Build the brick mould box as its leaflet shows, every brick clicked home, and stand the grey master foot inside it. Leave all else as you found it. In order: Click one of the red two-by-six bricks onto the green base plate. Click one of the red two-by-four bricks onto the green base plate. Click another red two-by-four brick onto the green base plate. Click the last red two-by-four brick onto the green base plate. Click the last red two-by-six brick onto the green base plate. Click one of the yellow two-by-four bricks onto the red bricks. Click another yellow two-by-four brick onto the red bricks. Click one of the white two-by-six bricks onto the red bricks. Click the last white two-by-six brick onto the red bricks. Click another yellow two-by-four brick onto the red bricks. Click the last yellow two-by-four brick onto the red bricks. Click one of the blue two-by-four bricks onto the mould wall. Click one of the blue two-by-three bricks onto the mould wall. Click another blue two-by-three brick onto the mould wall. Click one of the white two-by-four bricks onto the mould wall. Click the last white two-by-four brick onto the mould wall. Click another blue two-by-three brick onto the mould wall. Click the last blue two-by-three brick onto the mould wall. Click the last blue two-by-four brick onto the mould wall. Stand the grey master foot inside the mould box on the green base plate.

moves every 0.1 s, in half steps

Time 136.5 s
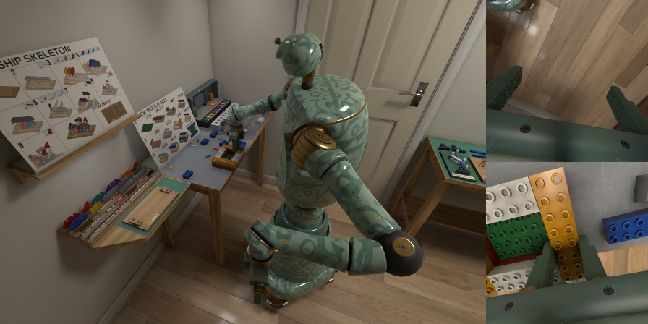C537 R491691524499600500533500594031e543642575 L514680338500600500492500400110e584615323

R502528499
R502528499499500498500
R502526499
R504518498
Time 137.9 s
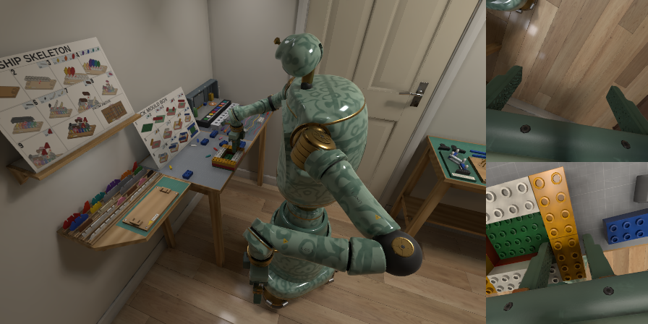C537 R491691524498600500533500594041e543642575 L513680338500600500492500400110e584615323

hold
hold
R502490499
R504470500498500496500
R508450512500500496537
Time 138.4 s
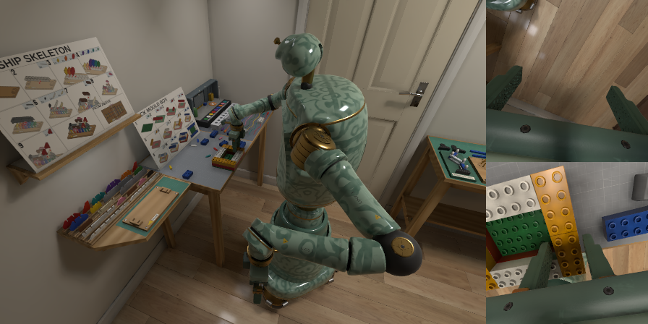C537 R491688524499600500533501594041e542640576 L513680338500600500492500400110e584616323

R518438542501498497500
R528448571500496500500
R535484590500496500500
R532516584
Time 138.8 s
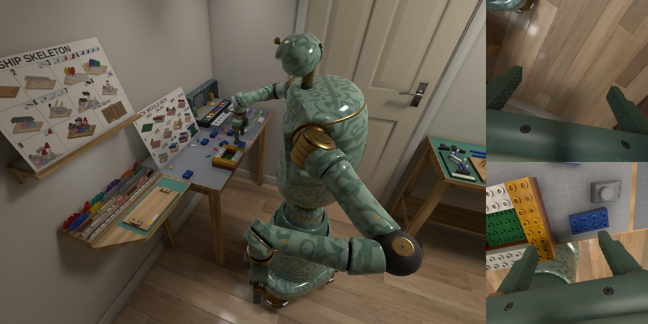C537 R497679538500600500531500595078e552626586 L513680338500600500492500400110e584615323

R518532549500498500500e542476513
R506532517e517508498
R502520504e502510495
hold
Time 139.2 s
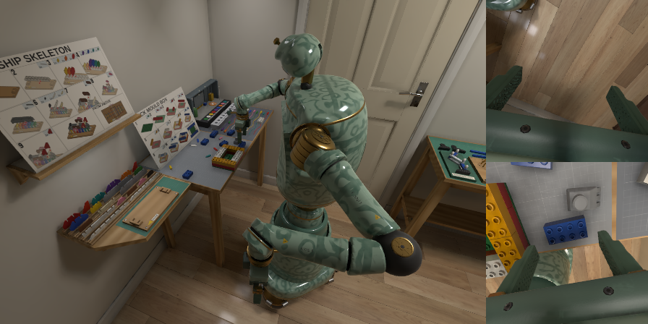C537 R499685545500600500530500595078e558623587 L513680338500600500492500400110e584616323

hold
hold
R496510497
R496524495
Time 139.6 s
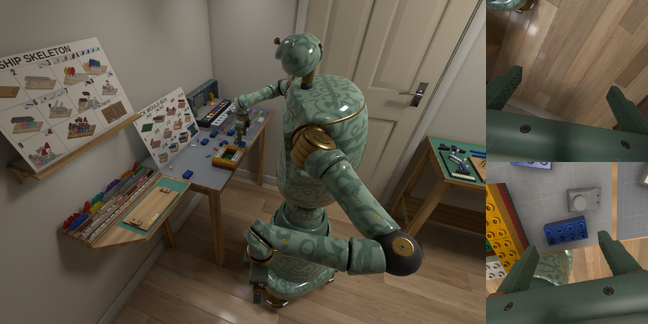C537 R499686545500600500530500595078e557624587 L513680338500600500492500400110e584616323

R497540499
R500550500
R500540500
R500526500
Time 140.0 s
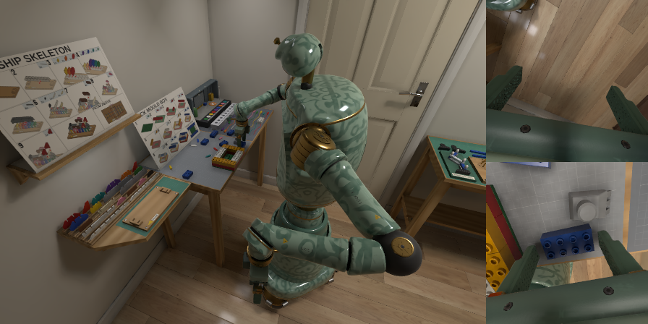C537 R498694544500600500530500595078e558630585 L513680338500600500492500400110e584616323

hold
R502502499
hold
R500500500500500500460
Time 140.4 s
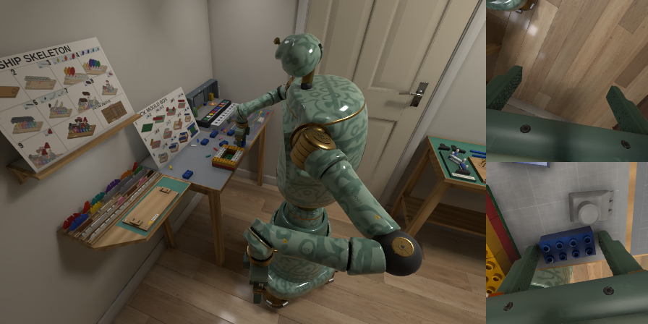C537 R499697544500600500530500595078e558631584 L513680338500600500492500400110e584616323

R500500500500500500460
R500500500500500500460
R500500500500500500490
R500500500500500500490
R500500500500500500490
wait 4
R500478500
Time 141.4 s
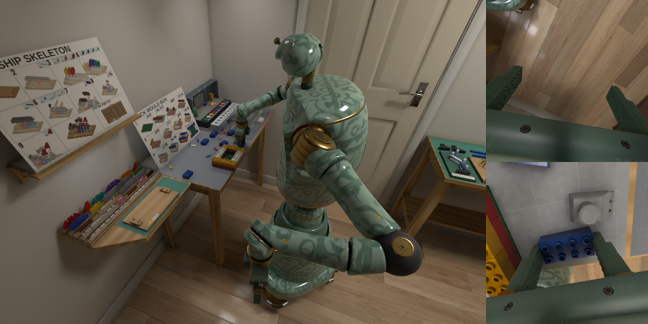C537 R498696544500600500530500595063e558631584 L513680338500600500492500400110e584616323

R499454498
R495426494
R485412483499502498500
R458438456
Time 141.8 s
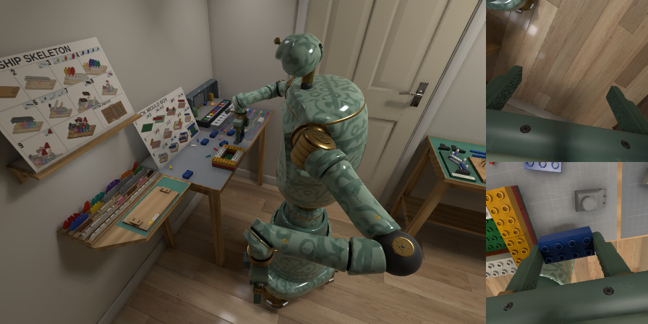C537 R495680541500600500531500595063e555625586 L514680338500600500492500400110e584616323

R433476431500502500500
R419494417500502500500
R421498416500502500500
R426500423
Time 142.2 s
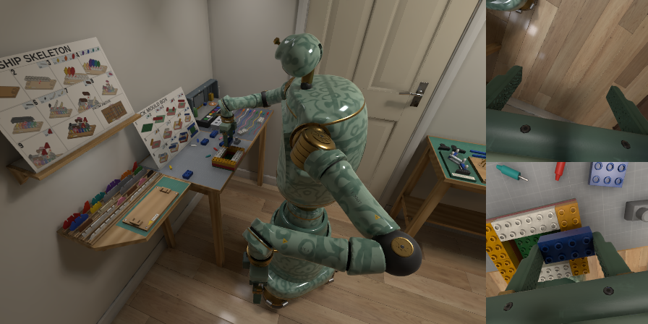C537 R479679524501600500532500595063e532636575 L513680338500600500492500400110e584616323

R435504432501502502500
R455512453e457526452
R476518474
R492514488
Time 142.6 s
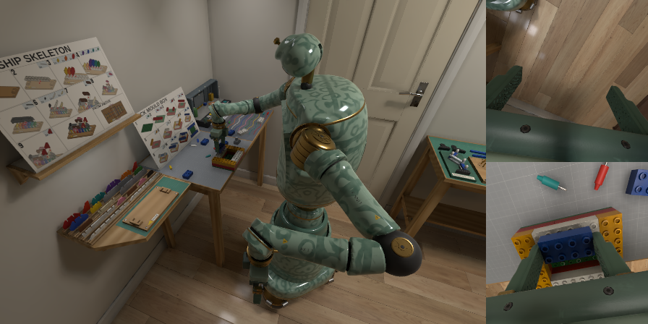C537 R470681515501600501533499594063e521641564 L513680338500600500492500400110e584616323

hold
hold
hold
R501506502498500501500
R501510502
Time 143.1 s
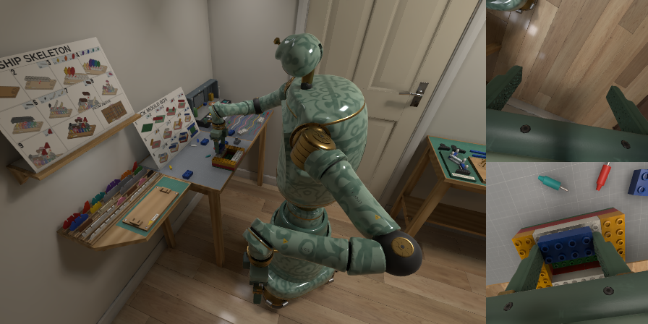C537 R470683514500600500533500594063e521642564 L513680338500600500492500400110e584616323

R501512502
R502512499
R502508499
R500506500
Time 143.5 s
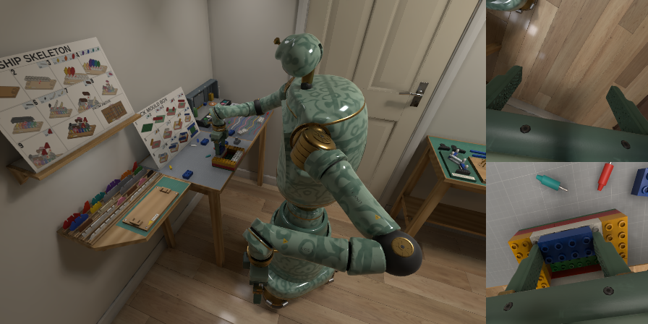C537 R470685514500600500533500594063e522644563 L513680338500600500492500400110e584616323

R501512502
R501518502
R501524502
R501528502
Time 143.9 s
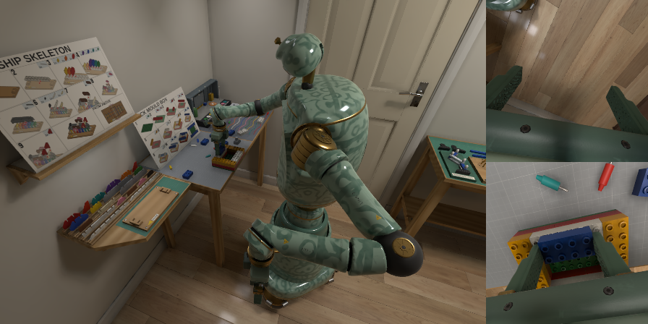C537 R470686514499600500533501594063e523644563 L514680338500600500492500400110e584616323

hold
R501520502499500498500
R501510502
R501502502
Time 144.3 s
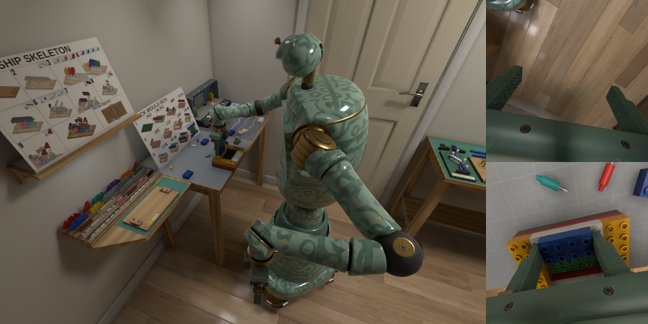C537 R470686514499600499533501594063e523644563 L514681338500600500492500400110e584616323

R501500502
hold
hold
R502500499499500498510
hold
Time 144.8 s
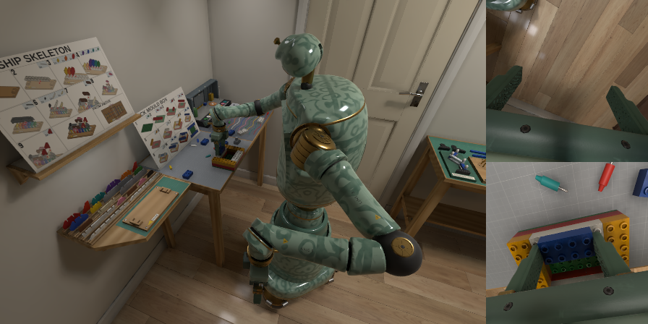C537 R470686515500600499533501594067e523644563 L513680338500600500492500400110e584616323

hold
hold
R501484502
R501458502503502501500
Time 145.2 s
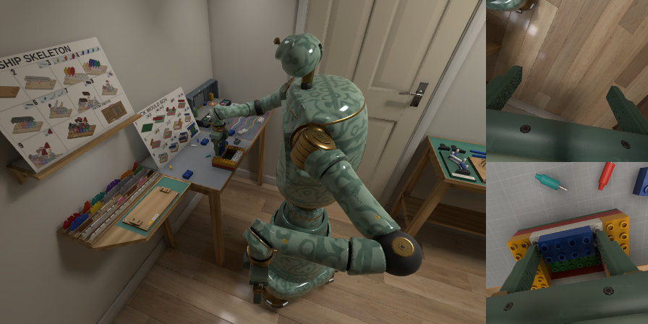C537 R470686514500600499533501594073e523643564 L513680338500600500492500400110e584616323

R504448527503516501473
R512454565500540500500
R517468594499558498500e549460559
R517484599499566498500
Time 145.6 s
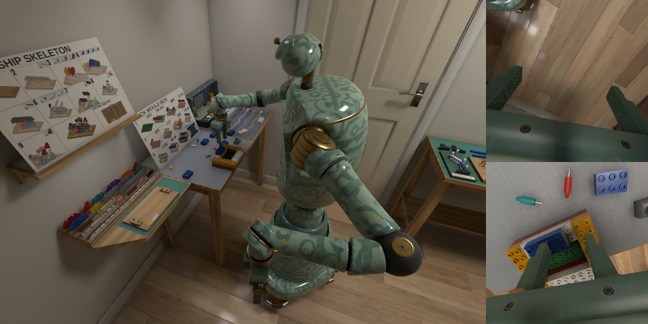C537 R472675527500600500557500582046e527634573 L513680338500600500492500400110e584616323

R516498592500566500500
R515500589500566500500
R515500584500566500500
R514500582500566500500
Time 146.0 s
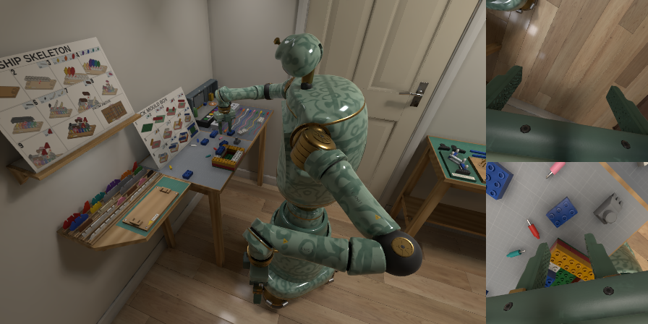C537 R475675545500600500587500549046e539627582 L513680338500600500492500400110e584616323

R514498582500564500500
R515498584500564500500
R516500588500566500500
R516500592500566500500
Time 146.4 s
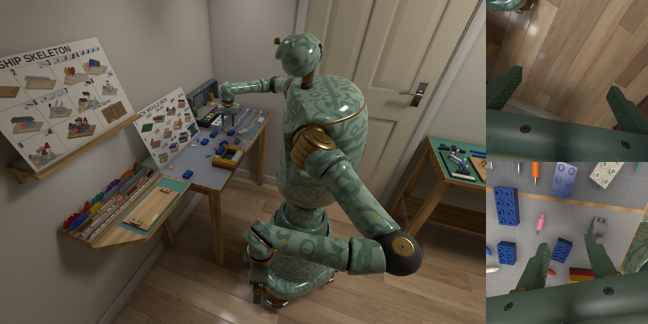C537 R478675563500600499600500500046e548619587 L513680338500600500492500400110e584616323

R515518584500562500500
R510550566500560500500
R507564541502544499500
R502558517503522501500
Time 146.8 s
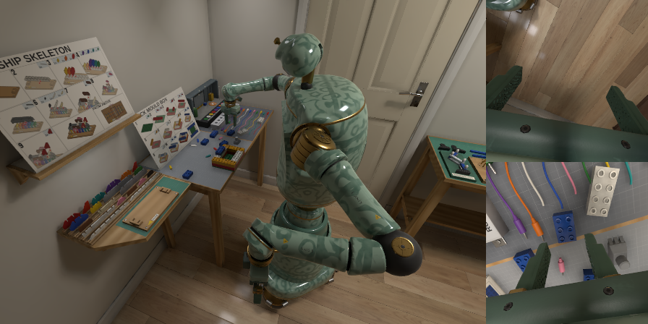C537 R481684581500600499588499453046e552617588 L513680338500600500492500400110e584616323

R501538502
R501516497
R501502497500500500500
hold
